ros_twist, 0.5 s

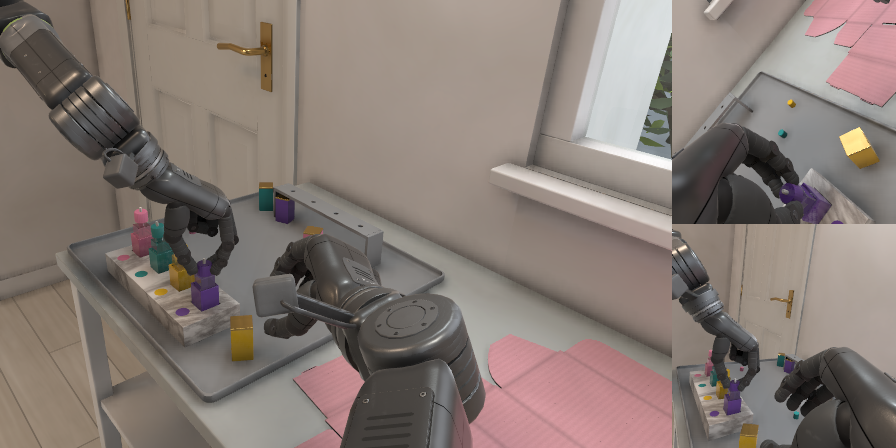R 431 -185 158, -9 71 -70, 66 57 50, 36, tips 15 21 124, 21 72 125, 4 72 125, -12 73 122, -28 75 109. L 458 15 97, 0 0 -100, -93 36 0, 10, tips 16 -34 123, 24 -61 125, 6 -58 124, -10 -41 57, -21 -41 51. Base. Camera 149 -551 472, 62 65 -44, 74 -68 5

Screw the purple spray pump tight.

right_twist: {linear: {x: 0.000, y: 0.000, z: 0.000}, angular: {x: 0.00, y: 0.00, z: 0.00}}
right_gripper: {position: 0.037}
right_thumb: {thumb_x: 0.000, thumb_y: 0.000, thumb_z: 0.000}
right_index: {index_x: 0.000, index_y: 0.000, index_z: 0.000}
right_middle: {middle_x: 0.000, middle_y: 0.000, middle_z: 0.000}
right_ring: {ring_x: 0.000, ring_y: 0.000, ring_z: 0.000}
right_little: {little_x: 0.000, little_y: 0.000, little_z: 0.000}
left_twist: {linear: {x: -0.001, y: 0.000, z: -0.001}, angular: {x: 0.00, y: 0.00, z: -1.39}}
left_gripper: {position: 0.000}
left_thumb: {thumb_x: -0.003, thumb_y: 0.003, thumb_z: 0.002}
left_index: {index_x: 0.000, index_y: -0.003, index_z: 0.001}
left_middle: {middle_x: 0.000, middle_y: -0.002, middle_z: 0.001}
left_ring: {ring_x: 0.000, ring_y: -0.002, ring_z: -0.001}
left_little: {little_x: 0.000, little_y: 0.000, little_z: 0.000}
cmd_vel: {linear: {x: 0.000, y: 0.000}, angular: {z: 0.000}}
